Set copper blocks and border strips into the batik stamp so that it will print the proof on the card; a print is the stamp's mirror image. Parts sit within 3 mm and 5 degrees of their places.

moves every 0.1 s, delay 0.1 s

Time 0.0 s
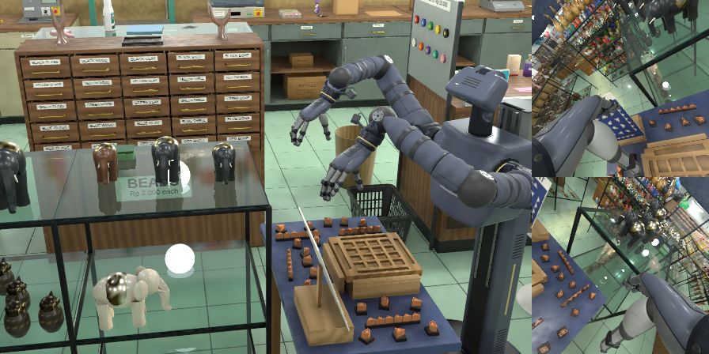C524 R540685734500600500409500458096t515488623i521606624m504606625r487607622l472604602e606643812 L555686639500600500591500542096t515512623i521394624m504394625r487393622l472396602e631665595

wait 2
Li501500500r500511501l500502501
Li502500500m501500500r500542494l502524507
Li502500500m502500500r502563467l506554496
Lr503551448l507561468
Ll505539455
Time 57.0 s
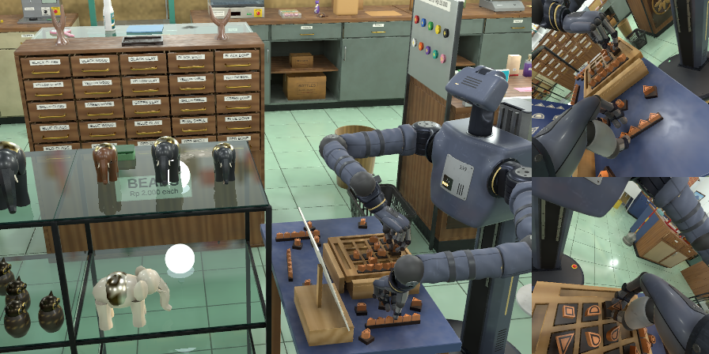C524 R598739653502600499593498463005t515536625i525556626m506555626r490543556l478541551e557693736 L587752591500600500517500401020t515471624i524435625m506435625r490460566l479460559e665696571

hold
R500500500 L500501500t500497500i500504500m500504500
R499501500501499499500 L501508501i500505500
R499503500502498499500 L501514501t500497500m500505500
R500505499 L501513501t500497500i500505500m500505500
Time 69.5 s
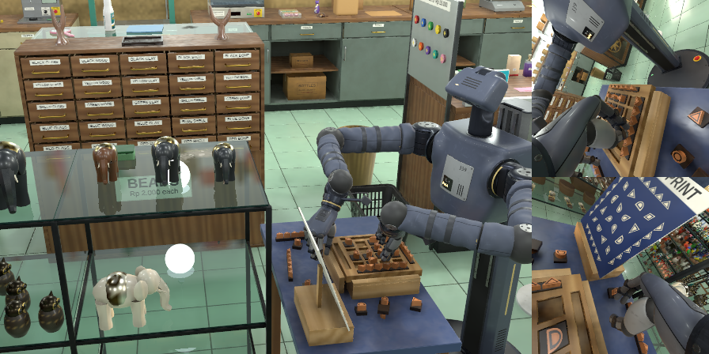C524 R544742645501600499437500422026t515526624i523567626m506567626r490541566l479540559e556691746 L586733628474595515454501411000t515459625i524449625m506449625r490460566l479461560e657691573

R500500500500500500500 L500500500500500500500m500502499r500500498l501500498
R500500500 L499500494499499499500t500500499i500499500m500499499
L498500486499497497500t500508501i501490501m500490501r500500501l500500501
L496500476497493495500t500514500i502485500m501485500r500500502l500500502
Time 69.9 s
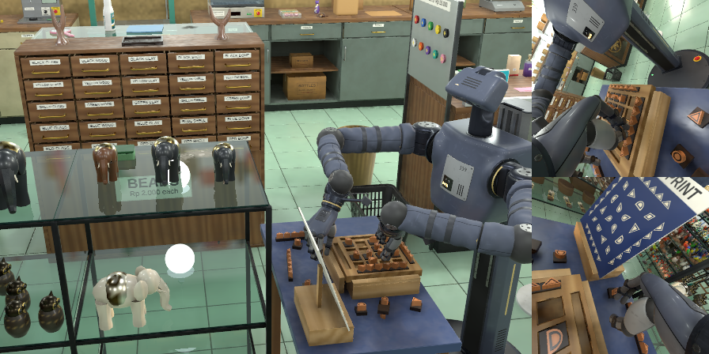C524 R544742646501600499437500422026t515526624i523567626m506567626r490540566l479539560e556691746 L586733627475596514455501411000t515459624i524449625m507449625r490460564l479461557e657691573

L494500467496489492500t500515500i500483500m500485500
L493500464496487490500t500510500i499490500
L493500465496487489500l500500501
L493500466496487489500e493493503
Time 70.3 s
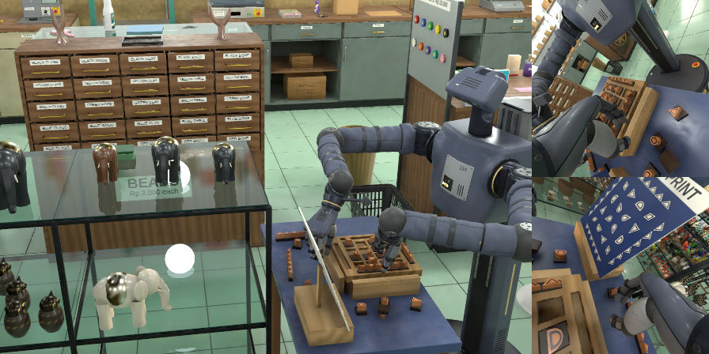C524 R544742646500600499437500422026t515526624i523567626m506567626r490540566l479539560e556691746 L584733612486599506470502405027t515474624i524432626m507433625r490460566l479461559e656690574

L493500466496488490500e490492504
L494500471497491492500
L496500479498494495500
L498500488499497498500
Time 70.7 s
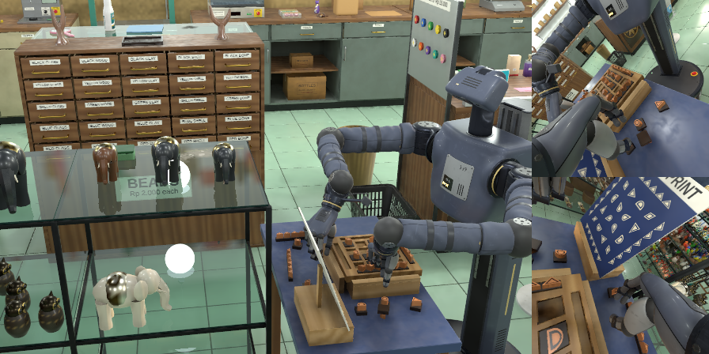C524 R544742646500600499437500422026t515526624i523567626m506567626r490540566l479539560e556691746 L582733599499600501486501401028t515475624i524431626m507432625r490460566l479461560e652688575

hold
L500500500
hold
hold
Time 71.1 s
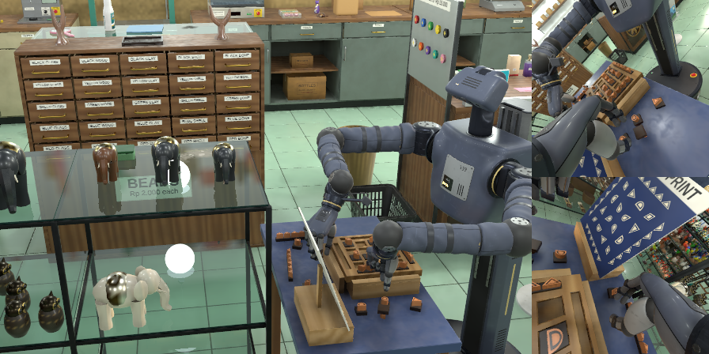C524 R544742646500600499437500422026t515526624i523567626m506567626r490540566l479539560e556691746 L581733597500600500487500401028t515475624i524431626m507432625r490460566l479461560e652688575

L500500501500498499500
L500501501500495497500
L499503501500491494500
L499505501500487492500
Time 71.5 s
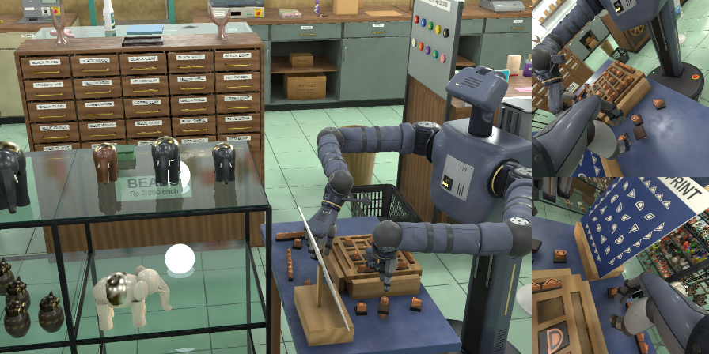C524 R544742646500600499437500422026t515526624i523567626m506567626r490540566l479539560e556691746 L581734597504600500495501400028t515475624i524431626m507432625r490460566l479461560e651688576

L499505501500485491500
L499505501500484490500
L499504501501484490500e497498501
L499504501502484490500
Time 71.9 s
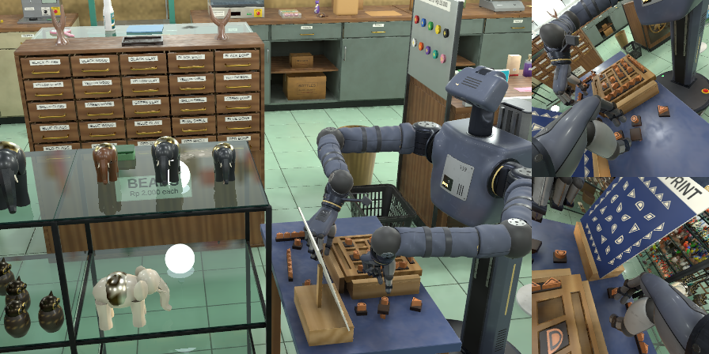C524 R544742646500600499437500422026t515526624i523567626m506567626r490540566l479539560e556691746 L581736598519598504518500402028t515475624i524431626m507432625r490460566l479461560e651688576

L499503501503484491500
L499503500503484491500
L500504499503484491500
L500504500504484491500
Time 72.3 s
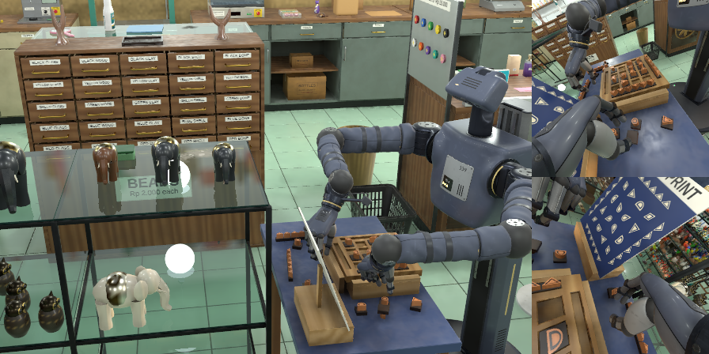C524 R544742646500600499437500422026t515526624i523567626m506567626r490540566l479539560e556691746 L582737598531594514541500409028t515475624i524431626m507432625r490460566l479461560e651689576

R500500500 L499504500505484492500
L499503499505484492500
L500504499506484492500
Re499500500 L501504499506484493500e508502496
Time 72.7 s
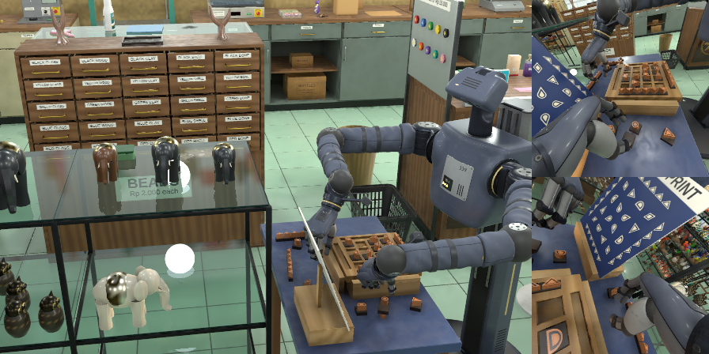C524 R544742646500600499437500422026t515526624i523567626m506567626r490540566l479539560e556691746 L581739598537588529562500422028t515475624i524431626m507432625r490460566l479461560e653692575

L501504499507484493500
L501503500507484493500
L501504500508484494500
L501504499508484494500
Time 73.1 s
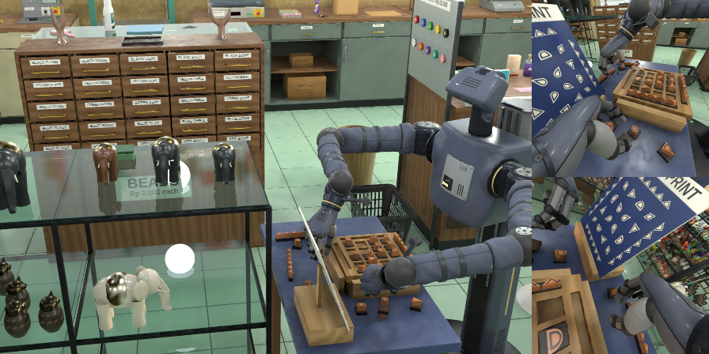C524 R544742646500600499437500422026t515526624i523567626m506567626r490540566l479539560e556691746 L582740599536580548579500439028t515475624i524431626m507432625r490460566l479461560e658694573

L501505499508484495500
L501505499508484495500
L501504500509484496500e520514496
L502505500509484496500e520516496
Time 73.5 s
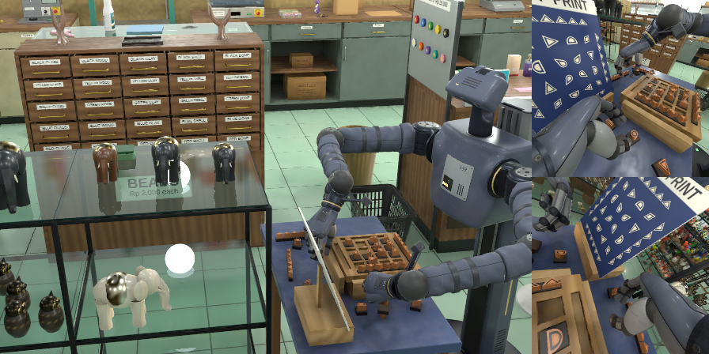C524 R544742646500600499437500422026t515526624i523567626m506567626r490540566l479539560e556691746 L582742599529570565591500459028t515475624i524431626m507432625r490460566l479461560e666698571

L503506499509485497500e522515497
L502505500509485498500e520512497
L502504501507488498500e516509498
L501503501505492499500e510507499
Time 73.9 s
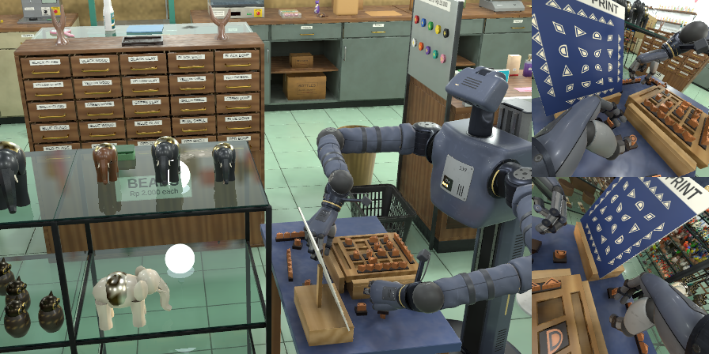C524 R544742646500600499437500422026t515526624i523567626m506567626r490540566l479539560e556691746 L582744600516560578598500480028t515475624i524431626m507432625r490460566l479461560e674703570

L500502500
hold
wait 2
Lt500502501i500496501m499502499
Lt499512502i498485502m499513490
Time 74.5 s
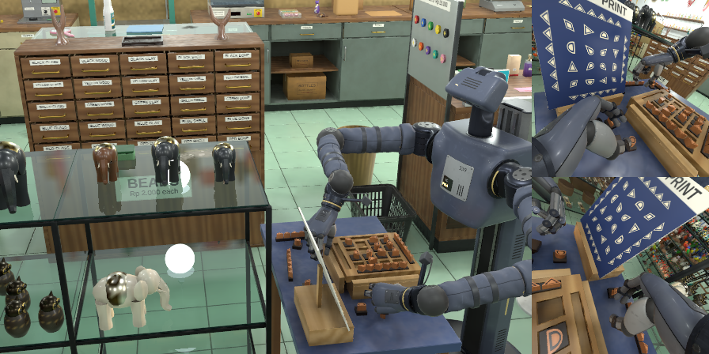C524 R544742646500600499437500422026t515526624i523567626m506567626r490540566l479539560e556691746 L582744600514559580598500483028t515475625i524431626m507432625r490460566l479461560e675704570

Lt500525501i497473501m499524471
Lt500531498i495470498m500521459
Lt501525497i494479496m501508465
Li495490497m501501482
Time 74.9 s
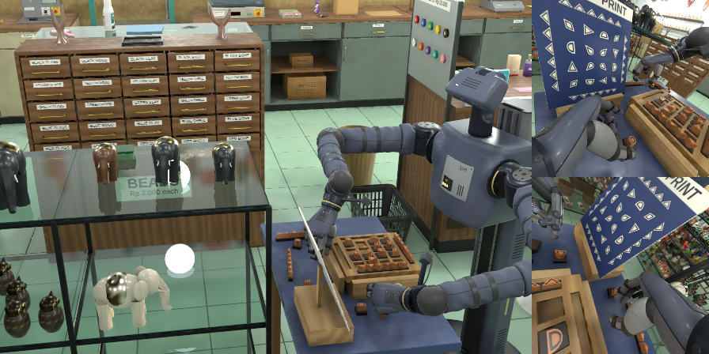C524 R544742646500600499437500422026t515526624i523567626m506567626r490540566l479539560e556691746 L582744600514559580598500483059t515503625i520401626m505457589r490460566l479461560e675704570

Lm500501493
Lm500501496
hold
Lt500501500
